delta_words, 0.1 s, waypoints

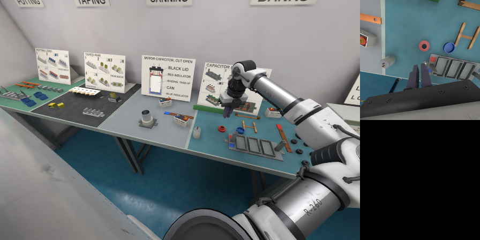R 235 388 465, -1 100 3, 99 1 15, 7. Base. Camera 535, 0 67 74, 100 0 0

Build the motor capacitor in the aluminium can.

R right 29 down 18 away 2 tipaway 3 ccw 1 tipleft 1 open 1 B501500500
